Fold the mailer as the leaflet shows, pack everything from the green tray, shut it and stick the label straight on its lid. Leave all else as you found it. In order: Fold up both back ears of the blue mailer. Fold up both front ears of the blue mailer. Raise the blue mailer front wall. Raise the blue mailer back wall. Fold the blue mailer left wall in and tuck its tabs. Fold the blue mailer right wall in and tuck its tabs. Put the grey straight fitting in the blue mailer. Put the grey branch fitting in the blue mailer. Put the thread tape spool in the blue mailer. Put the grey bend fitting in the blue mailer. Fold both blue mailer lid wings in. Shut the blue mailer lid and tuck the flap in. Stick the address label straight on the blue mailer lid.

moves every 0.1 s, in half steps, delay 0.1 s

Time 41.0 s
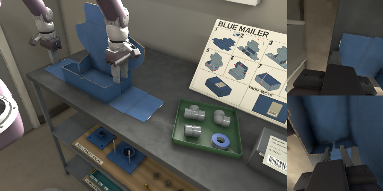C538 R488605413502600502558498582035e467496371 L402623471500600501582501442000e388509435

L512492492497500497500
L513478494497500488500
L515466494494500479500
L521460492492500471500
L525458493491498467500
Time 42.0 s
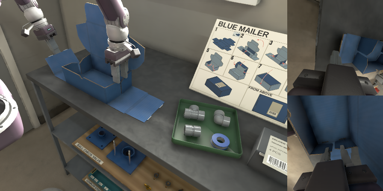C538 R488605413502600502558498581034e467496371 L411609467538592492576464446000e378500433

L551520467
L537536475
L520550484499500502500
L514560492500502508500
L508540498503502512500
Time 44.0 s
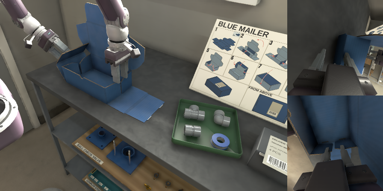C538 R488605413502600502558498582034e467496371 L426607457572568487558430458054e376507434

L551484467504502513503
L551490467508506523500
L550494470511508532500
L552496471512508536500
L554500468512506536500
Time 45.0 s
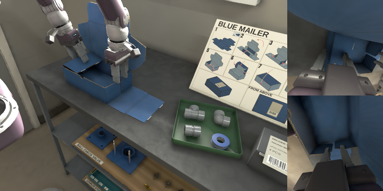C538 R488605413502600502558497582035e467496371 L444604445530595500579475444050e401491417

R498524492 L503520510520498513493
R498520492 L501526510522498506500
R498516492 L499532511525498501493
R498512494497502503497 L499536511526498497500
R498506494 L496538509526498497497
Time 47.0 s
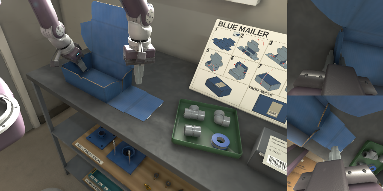C538 R506599398500600500597500523000e476490361 L442619451525590535582500442014e410501415

R530518479499536498500 L501532496500500500500
R530520479499536498500 L501534498
R530520481500534500500 L501536498
R530520481500534500500
R532518481500536500500 L501534498503500497510
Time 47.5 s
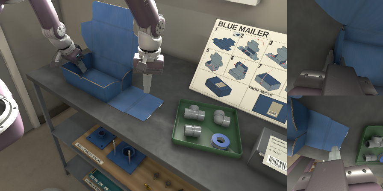C538 R514604392500600500599500490000e482494359 L442620450524591533582500442014e411502416

R532518481500536500500
R530520481498536501500
R528522482498536499500 L501530502508500498500
R524524483499532498500
R516514491500520500500 L501530502508500498492
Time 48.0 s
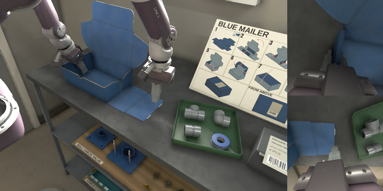C538 R522609387500600500590500457000e488499357 L442620450524592531581499442024e411502416

R506504498
hold
hold
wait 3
R501500504
R502500506
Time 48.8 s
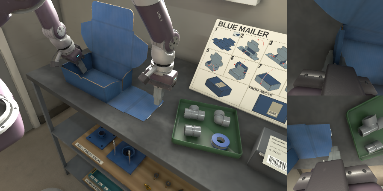C538 R524610385500600500588500452000e490500356 L442620450524592531581499442017e411502416

hold
hold
hold
R506516498500510500500
R509530495500520500500
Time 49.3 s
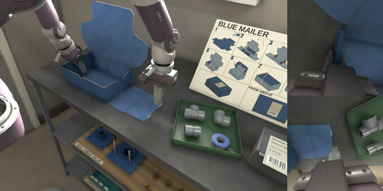C538 R524611386500600500587500451000e490501357 L442620450524592531581499441017e411502416

R509526495500516500500
R506514498499510498500
R502506501
R501502502
hold
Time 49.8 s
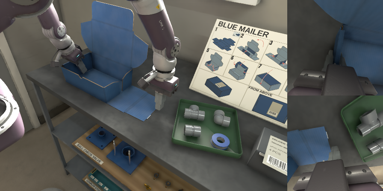C538 R525615385500600500581500442000e492504357 L442620450524592531581499441017e411502416

hold
hold
L501532502
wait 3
L501506502508498498504
L501486502
L503484503
L500490500
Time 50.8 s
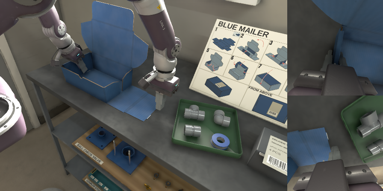C538 R526616385500600499581500442000e492504357 L442619450524592532581499442021e410501415

L498494499
L498496499
hold
L498500501502500499490
L498500501502500499490
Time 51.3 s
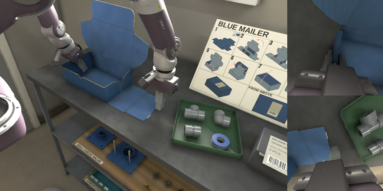C538 R526616385500600500581500442000e492504357 L442618450524591534582500442021e410500414

L498498499500500500491
L498498499500500500493
L498498501502500499493
L496500501499500498494
L494500502499500498500
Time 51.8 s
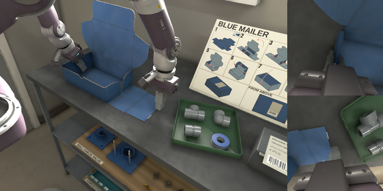C538 R526616385500600500581500442000e492504357 L442618450524591535581500442013e410500414

hold
L498500501
L499504498
L501510498500500500507
L501514498
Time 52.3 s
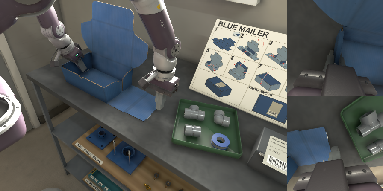C538 R526616385500600500581500442000e492504357 L442619450525591534581500442013e410501415

L501520498
L499528498
L499532498
L499534498
L499536498
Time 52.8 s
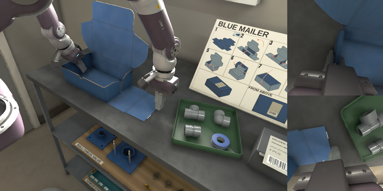C538 R525615385500600500581500442000e492504357 L442619450524591534581500442014e411502415

L499536498
L499534498502500499510
hold
hold
L501530502
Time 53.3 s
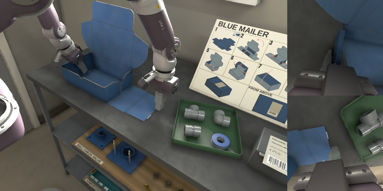C538 R525616385500600500581500442000e492504357 L442620450524592532581499442024e411502416

hold
L501530502508498498492
hold
hold
L501530504508498498500
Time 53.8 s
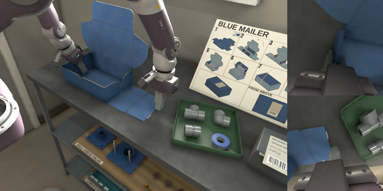C538 R525616385500600500581500442000e492504357 L442620450524592531581499441018e411502416

hold
hold
L499506504508498498504
L501486502
L501484504
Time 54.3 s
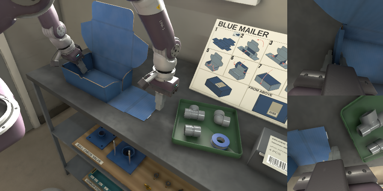C538 R526616385500600500581500442000e492504357 L442620450524592531581498441022e410502416

L498490501508498498500
L495494497506498498497
L498498499504498499509
L498500501500500500500
L498500501500500500490
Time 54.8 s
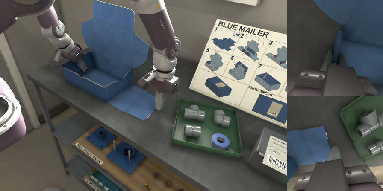C538 R526616385500600500581500442000e492504357 L442618450525591535582500442022e410500414

L498500499500500500490
L498498499500500500493
L498498499500500500493
L498498499500500500494
L496500501
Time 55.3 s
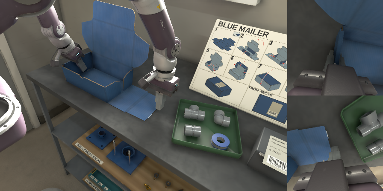C538 R526616385500600500581500442000e492504357 L442618450524591534582500442013e410500414

L495500504
hold
L498500499
L499504498
L501508498500500500507
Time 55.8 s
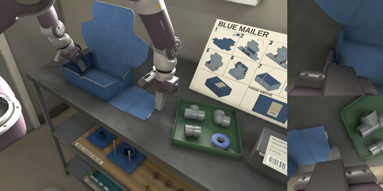C538 R526616385500600500581500442000e492504357 L442618451525591534582500442013e410500415

L501514496
L501522496
L499528496
L499532496
L499534496
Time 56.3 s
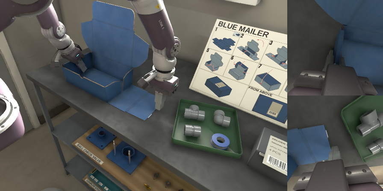C538 R525615385500600500581500442000e492504357 L442619451524591534582500442014e411502415

L499536498
L499536498
L501534498502500499510
hold
hold
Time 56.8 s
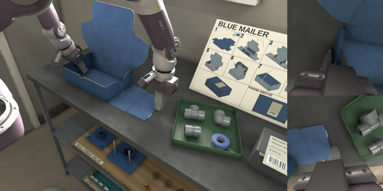C538 R525616385501600500581499442000e492504357 L442620450523592532582499442024e411502416

hold
hold
L501530502508500498492
hold
hold
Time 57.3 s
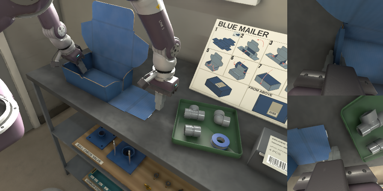C538 R525616385500600500581500442000e492504357 L442620450523592531581499442016e411502416

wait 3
L501506502510498497505
L502486501
L502484501
hold
L498494499503500497500
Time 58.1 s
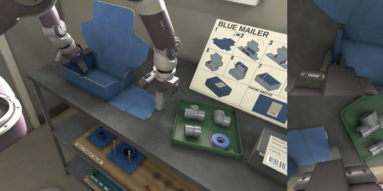C538 R526616385500600500581500442000e492504357 L442618450524591533582500442022e410500415

hold
hold
L498500501502500499490
L498500499502500499490
L498498499500500500493
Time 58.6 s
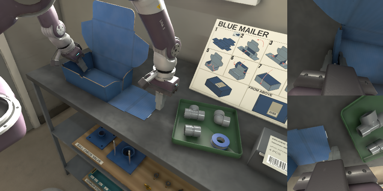C538 R526616385500600500581500442000e492504357 L442618450525591534582500442014e410500414

L498498499500500500493
L498498501500500500494
L496500501
L494500502
hold
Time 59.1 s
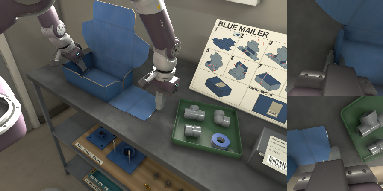C538 R526616385500600500581500442000e492504357 L442618450524591534581500442013e410500414

L498500501
L499504498
L501508498500500500507
L501514498500500500500
L499522498
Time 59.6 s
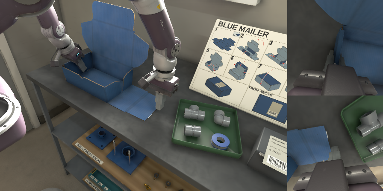C538 R526616385500600500581500442000e492504357 L442618451525591534582500442013e410501415

L499528498
L499532498
L499534498
L499536498
L499536498
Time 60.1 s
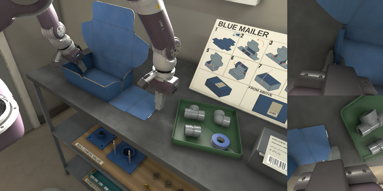C538 R525616385500600500581500442000e492504357 L442619450524591534582500442014e411502415

L499534498502500499510
hold
L500532500
hold
hold
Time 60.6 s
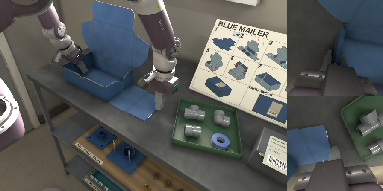C538 R525616385500600500581500442000e492504357 L442620450523592532581499442024e411502416

L501530502508500498492
hold
hold
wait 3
L501532502
hold
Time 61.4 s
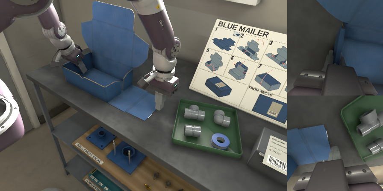C538 R525615385500600500581500442000e492504357 L442620450524592531581499442016e411502416

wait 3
L504514505
L505498509508498498484
L507496509
L504496505
hold
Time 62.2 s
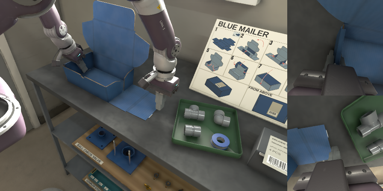C538 R526616385500600500581500442000e492504357 L443620451523592532581500442013e411502415

hold
hold
L498498499502500499500
hold
hold
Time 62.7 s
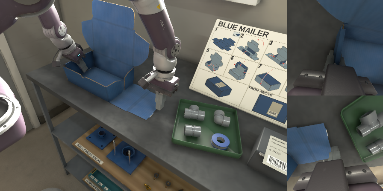C538 R526616385500600500581500442000e492504357 L443619451524591534581500442013e411501415

hold
hold
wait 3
L494498500
L493498498
hold
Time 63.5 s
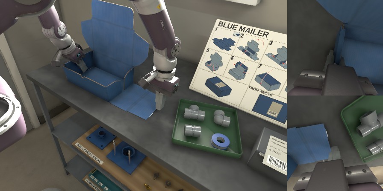C538 R526616385500600500581500442000e492504357 L442619451524591534582500442013e410501415

hold
hold
L498502501
L498508501
L496512501
L496516501
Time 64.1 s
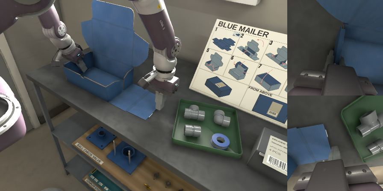C538 R526616385500600500581500442000e492504357 L442619451524591533582500442013e410501415

L496520501
L496524501
L494526502
L494530502
L494532502
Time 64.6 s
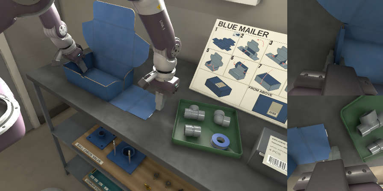C538 R526616385500600500581500442000e492504357 L442620451523592532581500442013e411502416

L494534502
hold
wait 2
L499502502500500500500
hold
hold
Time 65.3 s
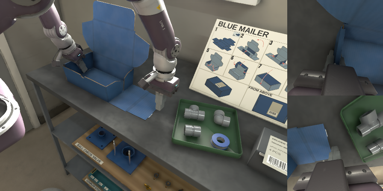C538 R526616385500600500581500442000e492505357 L442620451523592532581500442013e410502416

hold
hold
L498498499
hold
hold
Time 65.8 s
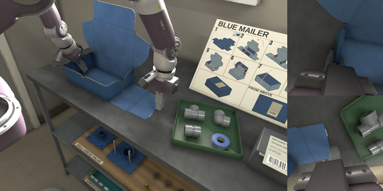C538 R526616385500600500581500442000e492504357 L442620451523592532581500442013e411502416

hold
L498500499500500500504
L496514499504500499500
L491528498507500496500
L491532498
L491532498507500496508
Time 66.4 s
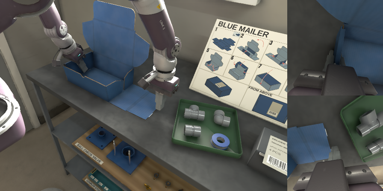C538 R526616385500600500581500442000e492504357 L443620451523592532581500442013e410502416

hold
hold
hold
hold
L489530499
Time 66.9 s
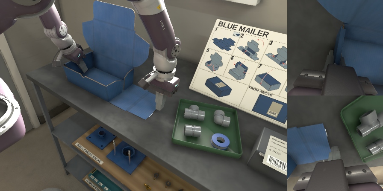C538 R526616385500600500581500442000e492504357 L443620452523592532582500442014e410503416

hold
hold
hold
hold
hold
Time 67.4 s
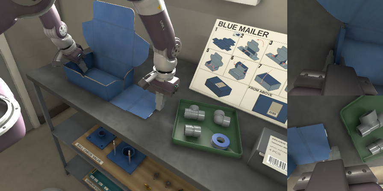C538 R526616385500600500581500442000e492504357 L442620452523592532581499442014e410503416

hold
hold
L491530498505500496510
L491532498505500496503
L492532500
L492534500
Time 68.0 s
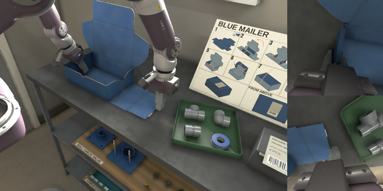C538 R526616385500600500581500442000e492504357 L442620451523592531581499442017e410503416

hold
hold
hold
hold
hold
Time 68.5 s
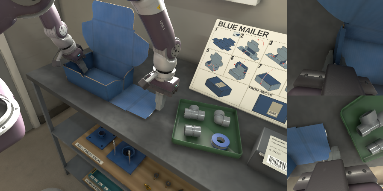C538 R526616385500600500581500442000e492504357 L442620451523592531581499442017e410503416

hold
hold
hold
hold
L499500502500500500500
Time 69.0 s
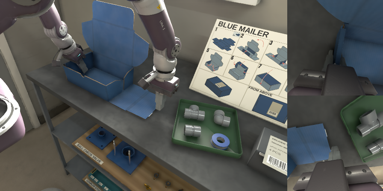C538 R526616385500600500581500442000e492504357 L442620451523592531581499442017e410503416

hold
hold
hold
hold
hold
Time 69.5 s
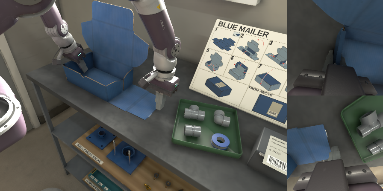C538 R526616385500600500581500442000e492504357 L442620452522593530582499442017e410502416

L498498501500500500500
hold
hold
L499500498
hold
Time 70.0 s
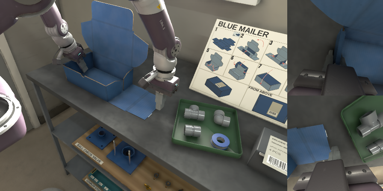C538 R526616385500600500581500442000e492504357 L442620452522593530582499442017e410502417

L498500499500500500519
hold
hold
hold
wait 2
L499510496498500494500
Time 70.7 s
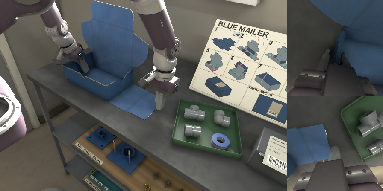C538 R526616385500600500581500442000e492504357 L442620452522593530581499442036e410502416

L499520490495500491500
L495524491
L490528494501500502500
L489528497505500505500
L489530497507500504500
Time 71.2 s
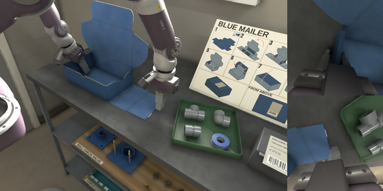C538 R526616385500600500581500442000e492504357 L443621452524593527581496442036e408503416

L491530496
L493530496
hold
hold
hold
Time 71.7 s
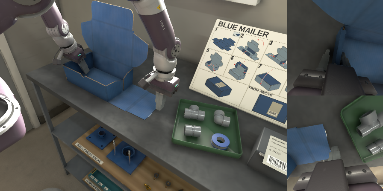C538 R526616385500600500581500442000e492504357 L442621451522594527581498442036e410503417

R502518514 L495522497508500498481
R503536524 L495516497
R501532518 L497514497
R500520506502500499500
R498512501
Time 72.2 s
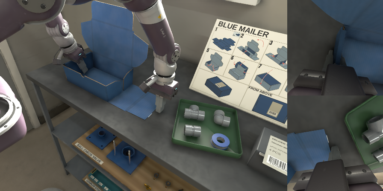C538 R527622388500600499581500442000e493510359 L442621451521594527581498442017e410503417

R496510499
R493506504
R488504508
R482502511
R480500512
